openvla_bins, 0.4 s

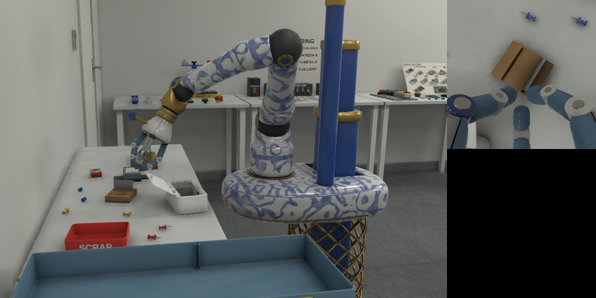R -245 45 1382, -50 87 -2, 0 2 100, 13, tips 0 -14 146, 13 7 147, -12 7 146. Base. Camera 451, 1 -97 -22

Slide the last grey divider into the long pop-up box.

120 130 127 126 132 130 23 128 128 128 128 128 128 128 128 128 128 128 128
